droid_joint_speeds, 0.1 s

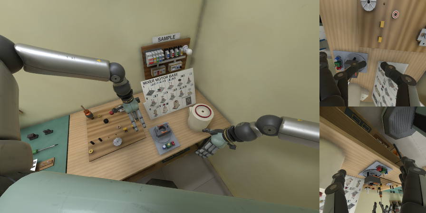R joints 93 70 -124 126 -37 -4 -29, 400 -207 947, 11 46 -88, -97 25 1, 126, tips 0 -75 145, 23 74 147, 0 74 147, -23 74 146. L joints 110 40 -126 111 -58 6 11, 495 199 1003, 2 -8 -100, 85 53 -2, 33, tips 0 28 144, 23 -101 130, 0 -23 145, -23 -101 130. Torso joints 846. Base. Head 7 51. Camera 131 8 1567, 62 7 -78, 11 -99 0

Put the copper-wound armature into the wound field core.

[-0.02, -0.01, -0.01, -0.02, 0.02, 0.00, -0.02, 0.00, 0.000, 0.000, 0.000, 0.000, 0.000, 0.000, 0.000, 0.000, 0.000, 0.000, 0.000, 0.000, -0.01, 0.58, 0.01, -0.15, -0.14, 0.05, -0.67, 0.68, 0.000, 0.000, 0.000, 0.000, 0.000, 0.000, 0.000, 0.000, 0.000, 0.000, 0.000, 0.000, 0.007, 0.000, 0.000, 0.00, 0.00, 0.00]
